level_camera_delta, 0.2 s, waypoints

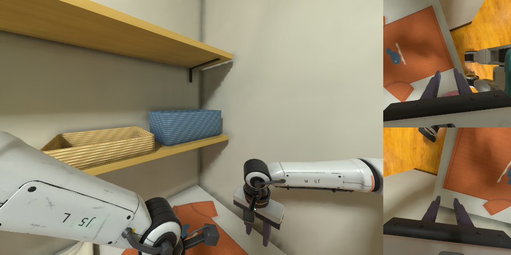R 222 438 358, 18 97 15, -70 2 71, 42. L -17 438 184, 14 99 8, 43 1 -90, 42. Base. Head -20 11. Camera 1375, 0 19 98, 100 0 0

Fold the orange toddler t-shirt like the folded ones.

R506529508502510499500 L506529505500485499500 B500500500
